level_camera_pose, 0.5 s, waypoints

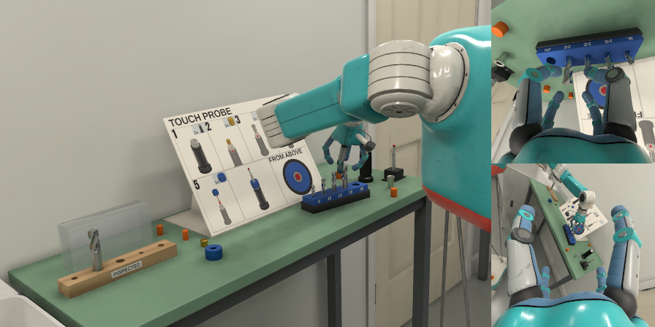R 675 184 1311, -98 17 -6, -4 14 99, 126, tips 0 -73 123, 72 0 123, 0 72 123, -72 0 123. L 229 387 1399, -11 93 34, -38 28 -88, 47, tips 0 30 123, 30 0 123, 0 -30 123, -30 0 123. Base. Camera 493, -1 26 97, 100 6 0
R669546578402517494496514599126t500500500i500500500m500500500r500500500 L557597600489593534462528412047t500500500i500500500m500500500r500500500 B500500500

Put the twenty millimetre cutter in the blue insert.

L522588565484592534470529409047m500500501
